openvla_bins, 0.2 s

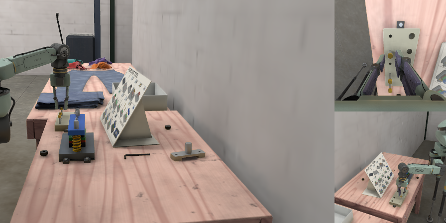R -486 -29 1710, -4 97 25, 98 -1 21, 26. Base. Camera 497, 4 -97 -25

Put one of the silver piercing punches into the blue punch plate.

128 129 129 128 128 128 55 128 128 128
